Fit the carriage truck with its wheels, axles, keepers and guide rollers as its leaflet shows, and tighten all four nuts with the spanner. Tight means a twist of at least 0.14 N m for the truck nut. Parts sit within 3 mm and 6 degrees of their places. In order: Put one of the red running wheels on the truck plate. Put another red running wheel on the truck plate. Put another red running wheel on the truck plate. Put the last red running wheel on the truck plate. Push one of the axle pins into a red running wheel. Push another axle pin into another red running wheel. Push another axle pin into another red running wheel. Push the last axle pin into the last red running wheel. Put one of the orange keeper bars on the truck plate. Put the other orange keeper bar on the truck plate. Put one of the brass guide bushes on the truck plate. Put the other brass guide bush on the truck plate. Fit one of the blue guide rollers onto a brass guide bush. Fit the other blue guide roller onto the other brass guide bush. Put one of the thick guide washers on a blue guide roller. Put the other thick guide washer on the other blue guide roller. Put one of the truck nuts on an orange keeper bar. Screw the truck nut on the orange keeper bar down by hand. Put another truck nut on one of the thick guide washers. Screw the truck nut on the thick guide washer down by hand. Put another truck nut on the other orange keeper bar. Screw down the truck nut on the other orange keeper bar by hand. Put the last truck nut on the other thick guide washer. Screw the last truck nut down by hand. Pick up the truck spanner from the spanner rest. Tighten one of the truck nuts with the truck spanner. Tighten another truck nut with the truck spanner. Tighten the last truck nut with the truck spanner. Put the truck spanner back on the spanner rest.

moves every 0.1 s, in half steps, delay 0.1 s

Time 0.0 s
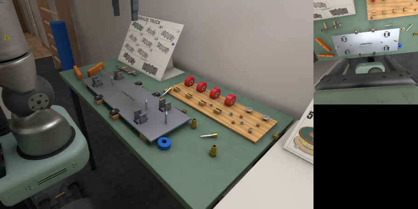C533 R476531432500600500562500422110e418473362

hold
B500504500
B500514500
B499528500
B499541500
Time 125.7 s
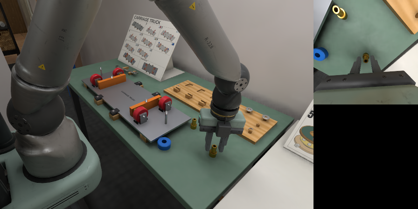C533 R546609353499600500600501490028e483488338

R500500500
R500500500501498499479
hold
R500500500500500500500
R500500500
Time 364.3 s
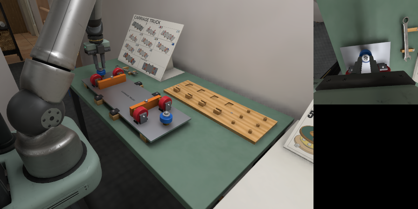C533 R434597477500600500564500577022e462497401

R500500500500392500500
R500500500500394500500
R499500499500394500500
R500502500500392500500
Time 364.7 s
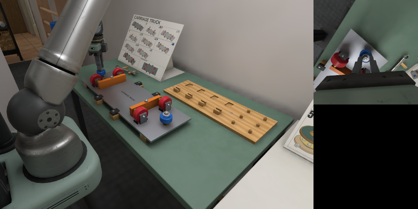C533 R433597477500600500487500599022e470502402

R500502500500396500500e538532507
R500500500500416500500
R501500501500438500500
R499500501500456500500
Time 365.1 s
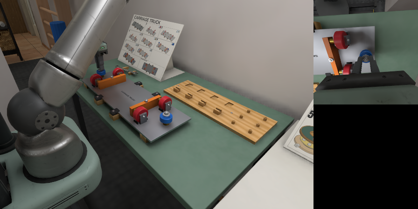C533 R434597477500600500425500566022e477508403

R500500500500470500500
R500500500500484500500
hold
R500500500
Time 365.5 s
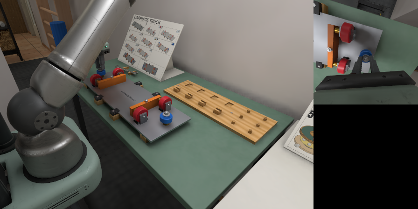C533 R433597477500600500414500550022e478509404

R500500500500500500484
hold
R500500500
hold
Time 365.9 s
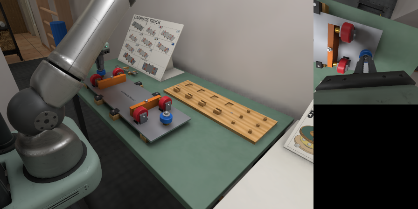C533 R434597477500600500414500550012e478509404

R500500500500506500500
R500500500500536500500
R500500500500568500500
R500500500500590500500
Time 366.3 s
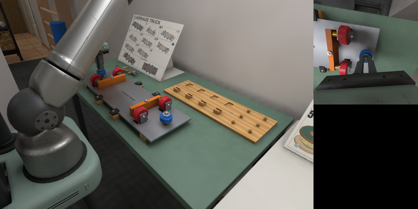C533 R434597477500600500431500572012e475506403

R500500500500600500500
R500500500500604500500e469476495
R500500500500606500500
R500500500500606500500
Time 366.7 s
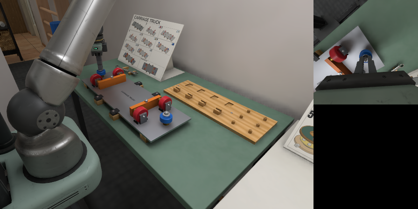C533 R434597477500600500503500600012e468501402

R500500500500606500500
R500500500500606500500
R500500500499606499500
R500500500499606499500e470488499
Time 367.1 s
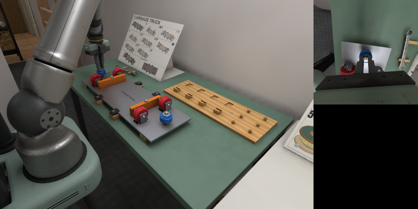C533 R434597477500600500575500566012e459496401

R500500500500606500500
R500500500500606500500
R500500500500606500500
R500500500500604500500
